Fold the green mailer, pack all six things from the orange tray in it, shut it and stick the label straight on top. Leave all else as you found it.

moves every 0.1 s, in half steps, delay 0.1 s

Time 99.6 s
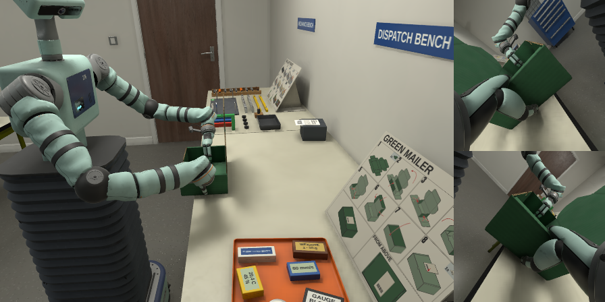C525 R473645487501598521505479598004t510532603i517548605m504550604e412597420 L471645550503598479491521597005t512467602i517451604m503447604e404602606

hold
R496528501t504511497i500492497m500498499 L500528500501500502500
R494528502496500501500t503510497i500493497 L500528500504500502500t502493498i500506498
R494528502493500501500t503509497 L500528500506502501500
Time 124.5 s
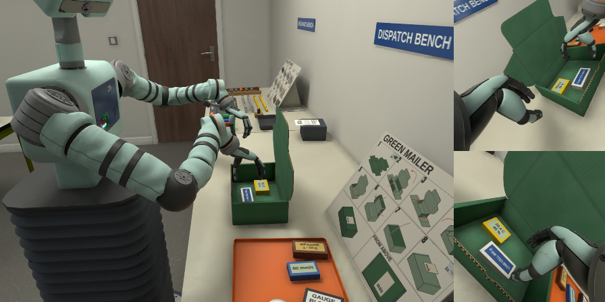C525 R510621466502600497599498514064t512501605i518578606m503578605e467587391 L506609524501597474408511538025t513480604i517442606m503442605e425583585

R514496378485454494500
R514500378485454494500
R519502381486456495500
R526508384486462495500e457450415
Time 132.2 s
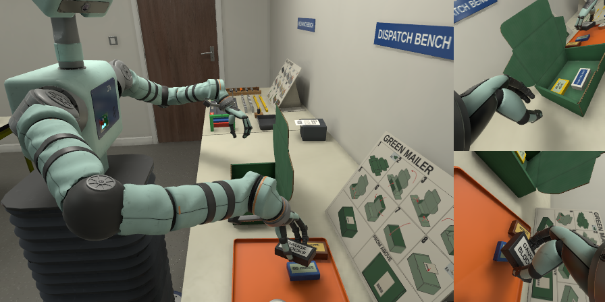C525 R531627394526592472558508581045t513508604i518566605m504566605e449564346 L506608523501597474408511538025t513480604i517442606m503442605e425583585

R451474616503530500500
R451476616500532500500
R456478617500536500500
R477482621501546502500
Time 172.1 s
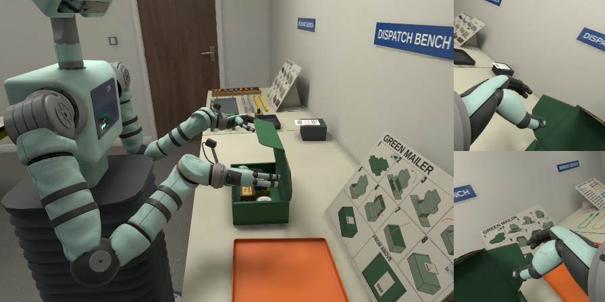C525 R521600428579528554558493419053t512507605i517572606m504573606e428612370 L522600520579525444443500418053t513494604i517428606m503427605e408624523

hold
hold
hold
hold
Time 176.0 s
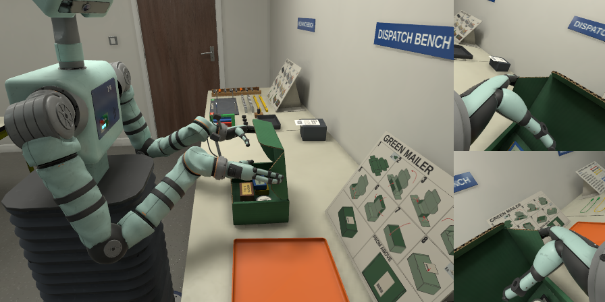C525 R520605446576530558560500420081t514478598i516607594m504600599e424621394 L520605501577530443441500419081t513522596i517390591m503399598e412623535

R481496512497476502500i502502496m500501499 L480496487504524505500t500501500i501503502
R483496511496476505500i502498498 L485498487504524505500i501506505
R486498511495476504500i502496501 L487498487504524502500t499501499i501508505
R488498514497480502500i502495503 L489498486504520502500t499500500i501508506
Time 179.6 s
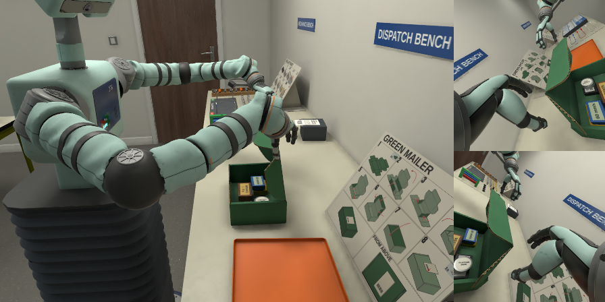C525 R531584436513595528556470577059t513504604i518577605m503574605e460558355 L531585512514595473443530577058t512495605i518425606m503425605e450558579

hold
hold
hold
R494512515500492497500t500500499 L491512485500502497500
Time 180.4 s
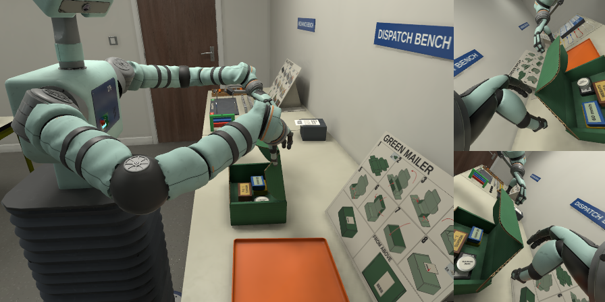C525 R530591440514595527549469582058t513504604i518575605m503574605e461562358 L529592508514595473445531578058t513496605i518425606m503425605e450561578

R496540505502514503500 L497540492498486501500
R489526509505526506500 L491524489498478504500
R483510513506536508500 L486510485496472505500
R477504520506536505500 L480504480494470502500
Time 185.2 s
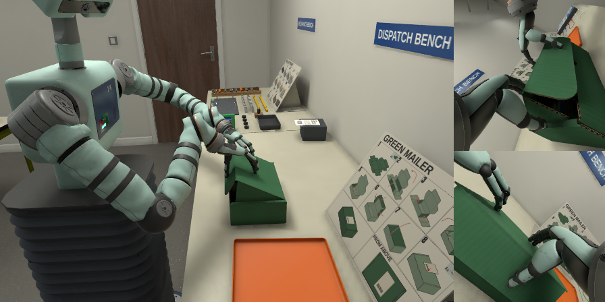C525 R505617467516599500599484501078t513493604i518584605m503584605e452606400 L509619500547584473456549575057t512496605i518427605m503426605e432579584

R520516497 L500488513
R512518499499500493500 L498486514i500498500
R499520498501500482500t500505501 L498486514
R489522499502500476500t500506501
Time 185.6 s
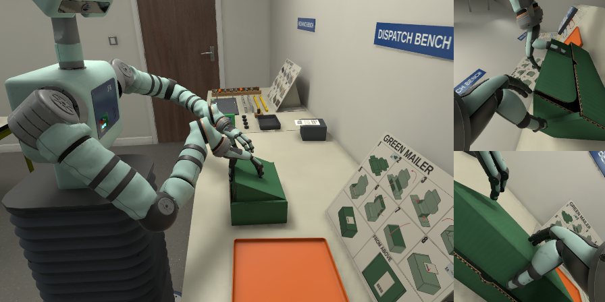C525 R508621467517598500598483501080t513492604i518585605m503584605e454604399 L509617503547584473456549575058t512496605i518426605m503426605e432576586

R485520497500500477500t500506501
R488510497500500487500t500506501 L499496498
Ri500498500
R499504498500498497500t500504501
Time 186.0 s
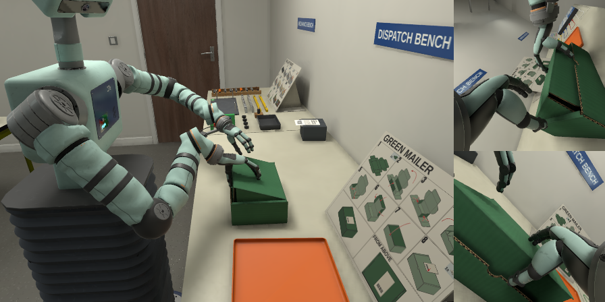C525 R506624466529596500596471501077t513495604i518585605m503585605e451606395 L509616504547584473456549575058t512496605i518426605m503426605e432574586

Rm500498500
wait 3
Ri499499501m500498500 L500498497
hold
L499498496
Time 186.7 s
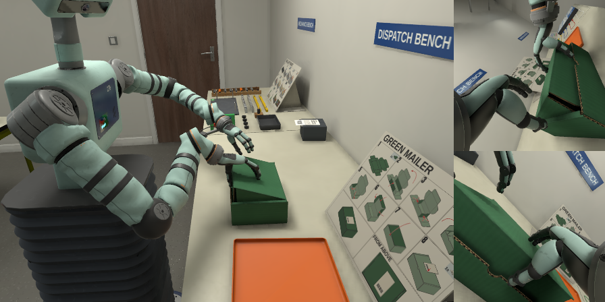C525 R506624467529596501596471502077t513495604i518584605m503584605e451606395 L509616504547584473456549575058t512496605i518426605m503426605e432574586

Rt500504501m501498500
hold
hold
R490506497499500506500t500498500i500504499m500504501 L497486520t500495500i500507500m500506500
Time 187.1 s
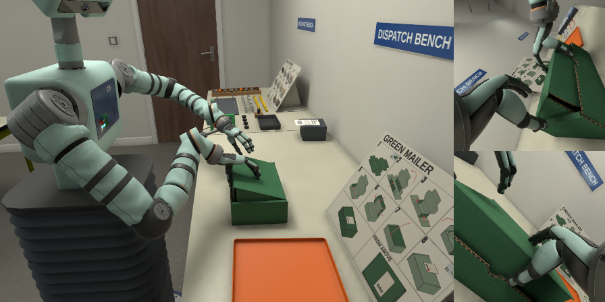C525 R506624467529596501596471502076t513495604i517584606m504584605e451606395 L509616503547584473456549575058t512496605i518426605m503426605e432574586

R483508498500500513500t500491496i501511495m500512497e496504505 L495474539t500490500i500513500m500511500
R482512499499500516500t500487495i501512494m500513496 L492468549t500489500m500512500
R484514499501502514500t500488495i501510494m500510496 L490466553t500490500i500505500m500505500
R487518500500502513500t500494498i500509494m500506498 L490466553t500497500i500503500m500504500
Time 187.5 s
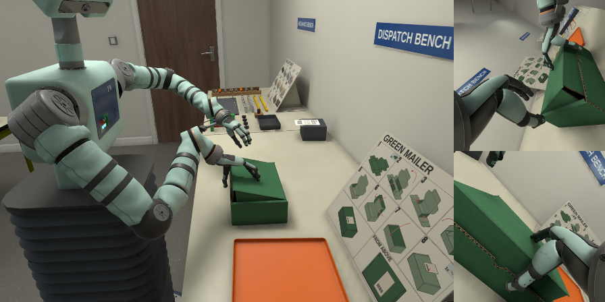C525 R503626466521598500598479501081t513487601i518594602m504596602e451607396 L508612512547584473456549575038t512487605i518437605m503436605e430565590

R490520497499500511500i500507494 L493466553t500497500
R493518498 L495470549t500498499i500502500
R496516498502500506500t500501500i500500497m499499500 L495474539t501484497i500510499m500506499
R498516497501500504500i500496502m499497501 L496484521t501495499i500502500m500501500
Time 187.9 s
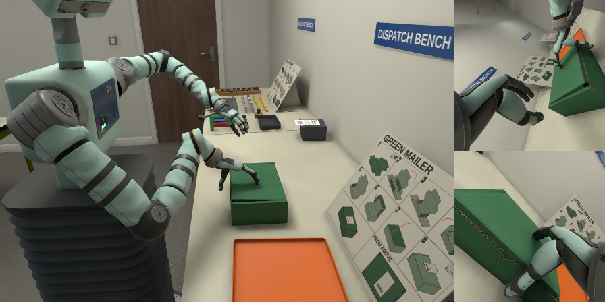C525 R502629467515599500599485501081t513483600i518601597m504601600e449608397 L507605524547584473456549575032t512483604i518439605m503439605e427547593

R498512497i500495504m499496501 L496492505t501486497i500508498m500505499
R498508497i500495504m499495502 Lt500507502i500495501m500498501
Ri500497502m499493503
Rt501500500i500497502m499492504 Lt499509502
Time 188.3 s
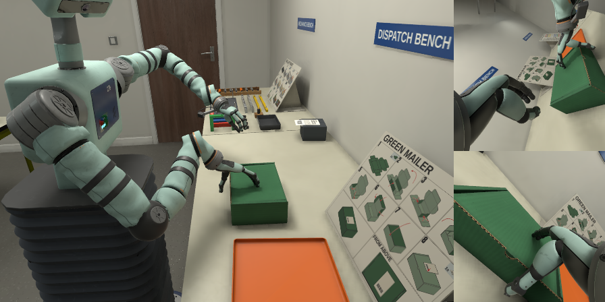C525 R502631467516599500599484501081t513484600i518597600m504601599e449608396 L506604526547584473456549575020t513475604i518443605m503441605e426542593

Ri500497502m499491504
Rt500499500i500496502m499490504
Rm499489504
R499502498t499500500i500492504m499491504
R498476497t500506503i500488505m500488505
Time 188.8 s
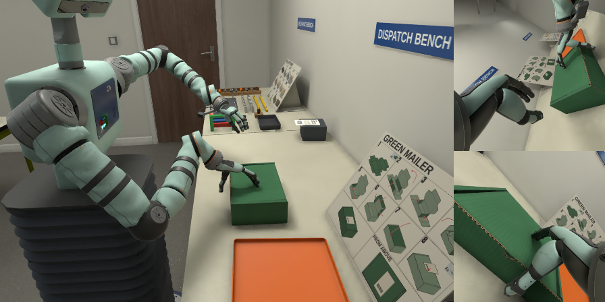C525 R502631467516599500599484501081t513484600i518596601m504600600e449608396 L506604526547584473456549575030t513482605i518439606m503440606e426542593

R498448494501496507500t500510504i500485504m500485504e511492507
R503428475499482506500i500488502m500487502e523476474
R512426450498462504500t500511502i500490500m500490501
R521448426496444505500t500508501i500489500m500488501
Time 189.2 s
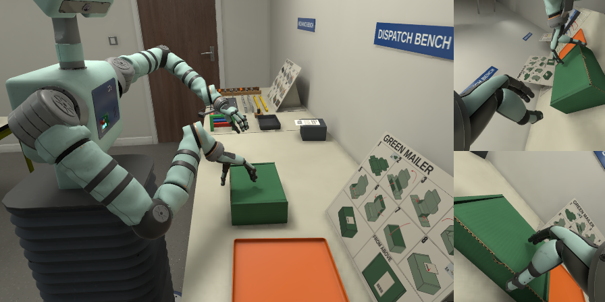C525 R502622464513599500599487507080t513491603i518581606m504586605e451606394 L507604526546584473456549575030t513482605i518439606m503440606e426542593

R525470408495432506500i500489500m500488500
R529478400495426506500t500504500i500489500m500488500
R530480401496424505500t500509500i500491500m500488500
R530480401498424507500t500512500i500495500m500495500e484434417
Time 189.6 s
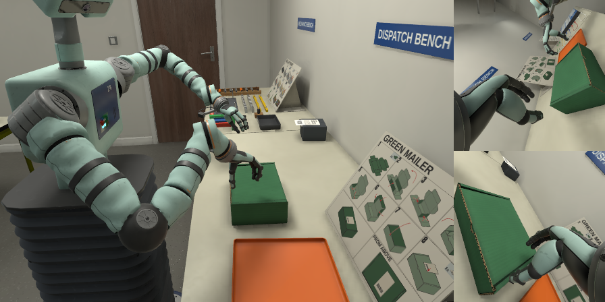C525 R508614446508600501585492553058t513499605i518568606m503572605e454592368 L506604526546584473456549575030t513482605i518439606m503440606e426542593

R530478401498426507500t500511500i500497500m500495500e490444445
R531478403496426505500t500511500i500498500m500496500e501454469
R531480406496428505500i500493499m500495499e514462492
R525484418496438505500t500501500i500499500m500498500
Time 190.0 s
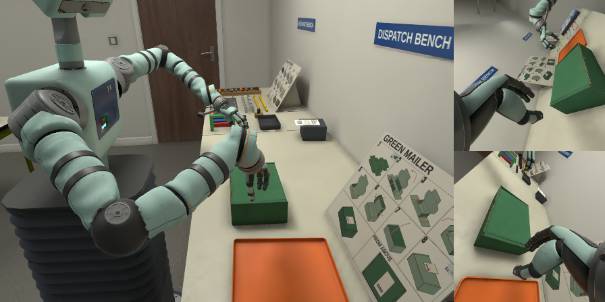C525 R515610425503600501543498590039t513511605i518563606m503564605e452579355 L506604526547584473456549575030t513482605i518439606m503440606e426542593

R518486435498450504500t500501500m500499500
R509490465498472501500t500501500m500501500
R501494489t500502500 L497498500
R498498497498498501500
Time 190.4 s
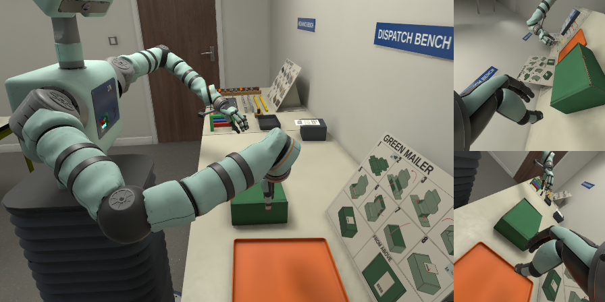C525 R519608412500600501508499600034t513515605i518561605m503562605e455574355 L507604526546584473456549575030t513482605i518439606m503440606e426542593

hold
hold
hold
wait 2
R498498497
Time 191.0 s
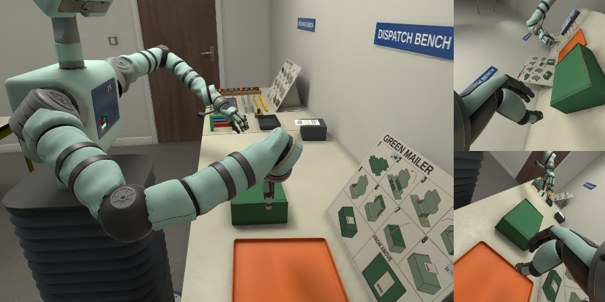C525 R519608412500600500507500600034t513516605i518562606m503563605e455574356 L507604526546584473456549575030t513482605i518439606m503440606e426542593

hold
hold
hold
B500502500
B501509499
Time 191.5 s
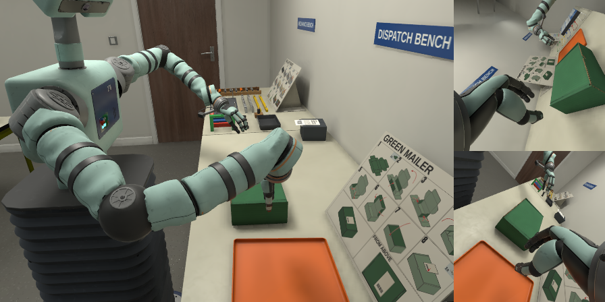C525 R519608411500600500507500600034t513516605i518562606m503563605e455574356 L506604526547584473456549575030t513482605i518439606m503440606e426542593

B502519497
R499496508 B502529496
B503539495
B504547494
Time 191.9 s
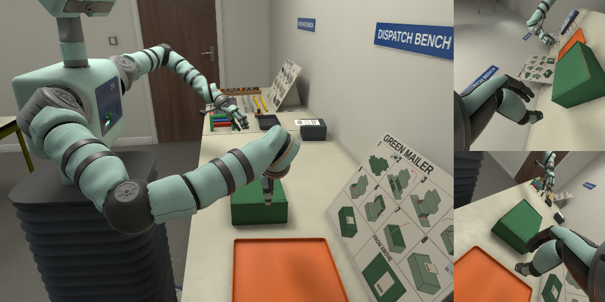C525 R519608419500600501508499600034t513516605i518562606m503563605e455574363 L508604533546584473456548576030t513482605i518439606m503440606e427542601

B505553494
B505559493
B506563492
B506566492
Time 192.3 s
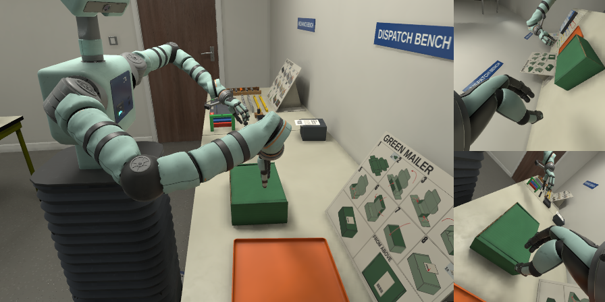C525 R520608441500600500510500599034t513516605i518562606m503563605e455574385 L511604556546584472458548577030t513482605i518439606m503440606e432542623

B506567492
B506566491
B506564492
B505560493
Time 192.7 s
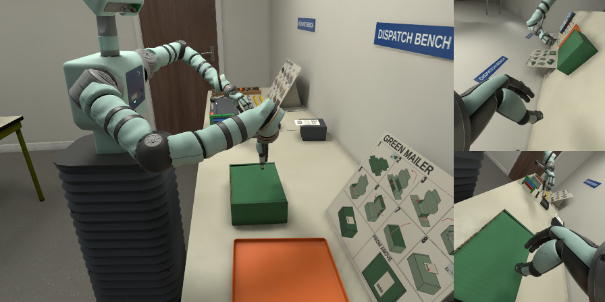C525 R521608468500600500513500599034t513516605i518562606m503563605e455574412 L515604583545584470460549578030t513482605i518439606m503440606e438542651

B505555493
B504548494
B503540495
B503532496
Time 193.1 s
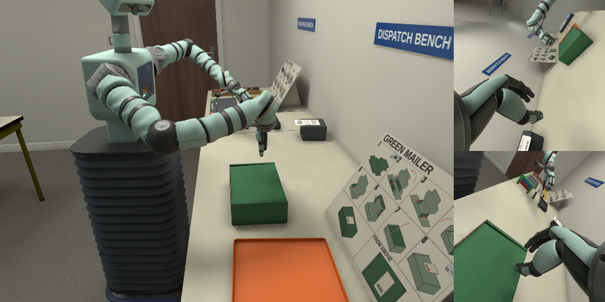C525 R523608489500600500515500599034t513516605i518562606m503563605e455574435 L519604604544584469461549578030t513482605i518439606m503440606e443542674

B502522497
B501511498
hold
hold
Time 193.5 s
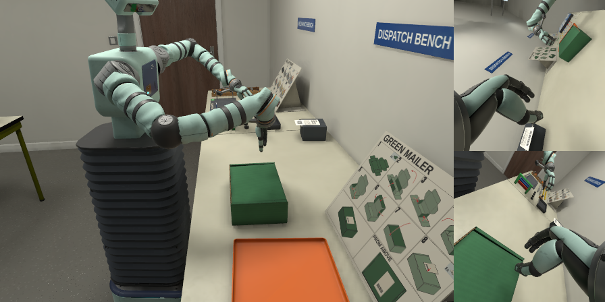C525 R524608496500600500516500599034t513516605i518562606m503563605e455574445 L521604611544584469462549579030t513482605i518439606m503440606e446542684

hold
hold
hold
hold
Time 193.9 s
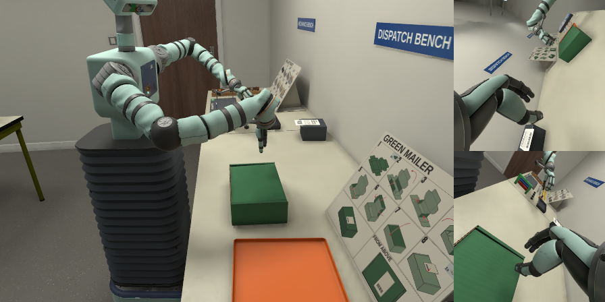C525 R523608494500600500516500599034t513516605i518562606m503563605e455574445 L520604609544584469462548579030t513482605i518439606m503440606e446542684

hold
hold
hold
L499498498502500499500
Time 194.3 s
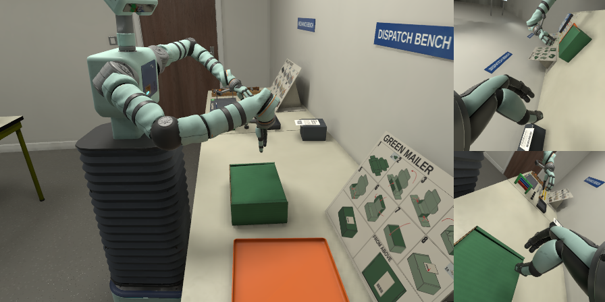C525 R523608495500600500516500599034t513516605i518562606m503563605e455574445 L520604610544584469462549579030t513482605i518439606m503440606e446542684

L506500495508504491500
L519506488520510480500
L533510480533516467500
L548508473546522452500
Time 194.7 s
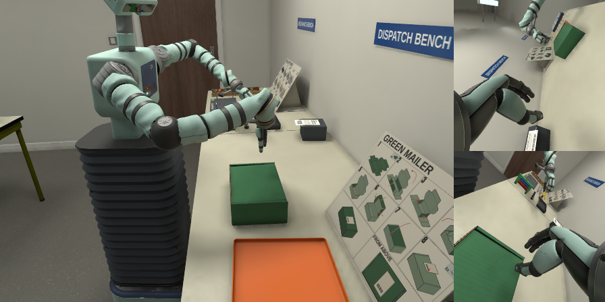C525 R523608495500600500516500599034t513516605i518562606m503563605e455574445 L524605608552582476471543586030t513482605i518439606m503440606e448544683

L561506468558526440500
L571502465566526431500e542566470
L580494466574524425500e539586462
L582486472581522425500e534592456
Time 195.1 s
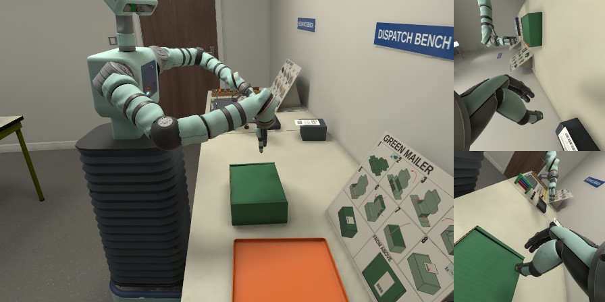C525 R523608495500600500516500599034t513516605i518562606m503563605e455574445 L540606602582557495502505600030t512482605i518439606m503439606e457554678

L581482480586516428500e530598447
L574486494589510436500e522602440
L565492508591506447500e511602436
L551504524590502463500e500598432
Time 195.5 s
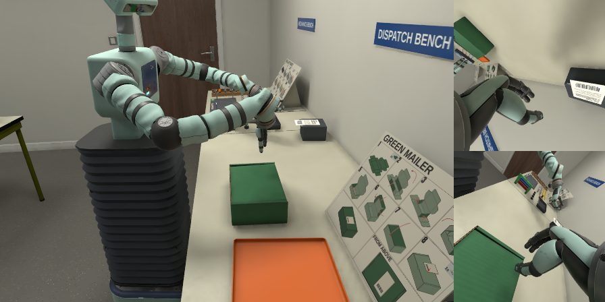C525 R523608495500600500516500599034t513516605i518562606m503563605e455574444 L558602599599510505501441581030t512482605i518439606m503439606e463573667

L535520536585500480500e493592432
L520536543581500493500e487582434
L507548542571500503500e484572439
L498550540559502510500e483558445
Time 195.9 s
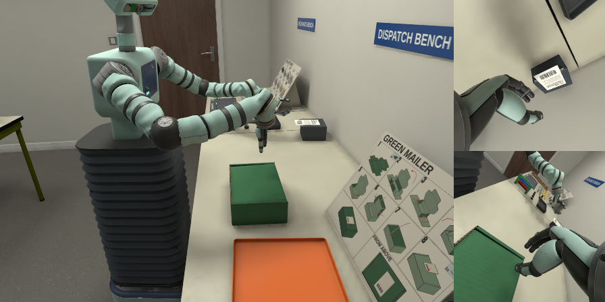C525 R523608495500600500516500599034t513516605i518562606m503563605e455574445 L566607607600495503494405531030t512482605i518439606m503439606e462592654

L490548533547504515500e485544454
L488538524533502513500e489530466
L491522515517500509500e496516478
L495508506508500504500e500506487
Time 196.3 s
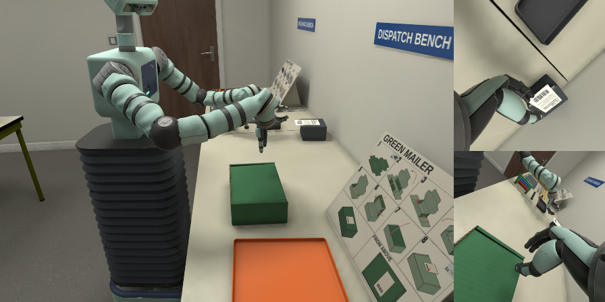C525 R523608495500600500516500599034t513516605i518562606m503563605e455574445 L564618613600504500504400501030t512482605i518439606m503439606e459602645

hold
hold
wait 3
L497496502
hold
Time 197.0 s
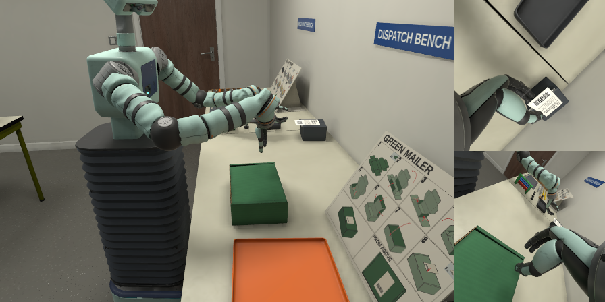C525 R523608495500600500516500599034t513516605i518562606m503563605e455574445 L564618613600505500505400499030t512482605i518439606m503439606e458602644

hold
L498496501
hold
L498498501t500498500i500502500m500502500
L506516501
L514534499i500502500
L520544500498500501500
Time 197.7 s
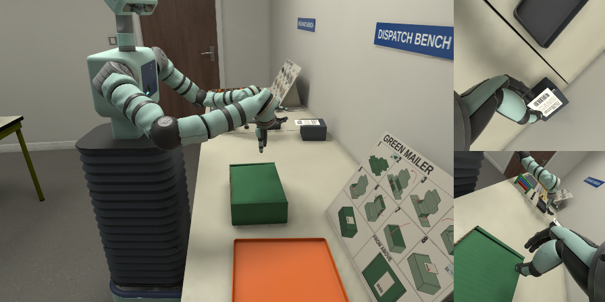C525 R523608495500600500516500599034t513516605i518562606m503563605e455574445 L565620614600505500505400499028t513481605i518441606m503441606e458602643

L524544499
L529530498
L534514499
L536504500
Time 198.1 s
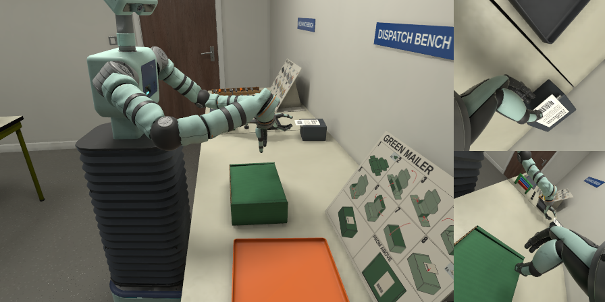C525 R523608495500600500516500599034t513516605i518562606m503563605e455574445 L571629613600505500505400500026t513480605i518441606m503441606e462601640

L533500500
L520496500
hold
hold
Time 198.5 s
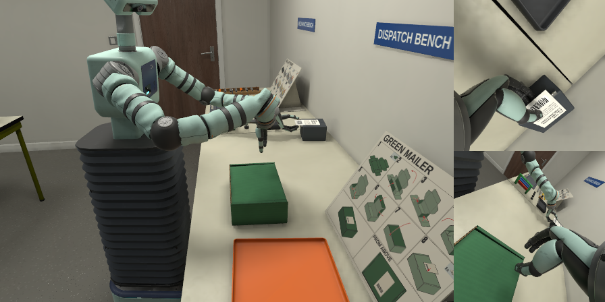C525 R524608494500600500516500599034t513516605i518562606m503563605e455574445 L578630613600505500505400500026t513480605i518441606m503441606e468597636

Lt500497500i500503500m500503500
Lt500494500i500506500m500506500
hold
Lt500495500i500506500m500506500
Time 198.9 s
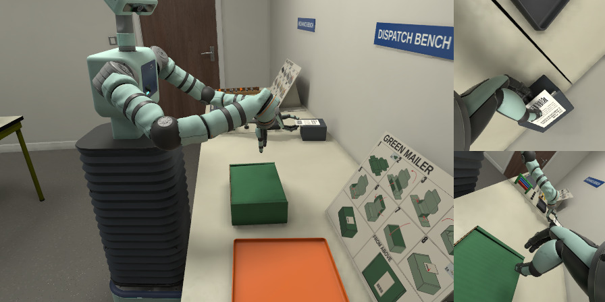C525 R523608494500600500516500599034t513516605i518562606m503563605e455574445 L578630613600506500506400500019t513477605i518445606m503445606e468597636

Lt500495500i500506500m500506500
Lt500495500i500506500m500506500
Lt500494500i500506500m500506500
Lt500494500i500507500m500506500
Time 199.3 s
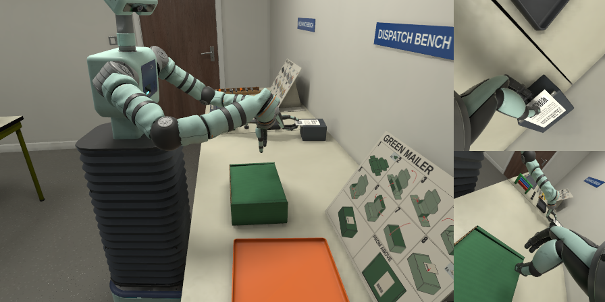C525 R523608494500600500516500599034t513516605i518562606m503563605e455574445 L578630613600506500506400500007t513471605i518452606m503452606e468597636

Lt500494499m500506499
Lm500502499
Lt500494498i499505498m500503498
Lt501491497i499507497m500503498
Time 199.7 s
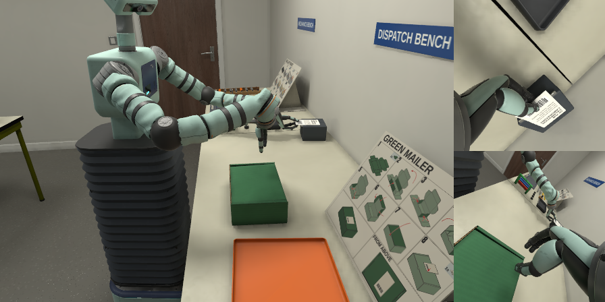C525 R523608494500600500516500599034t513516605i518562606m503563605e455574445 L578630613600506500506400500000t513467605i518456606m503456606e468597636

Lm500504498
hold
L490484500
L483470501
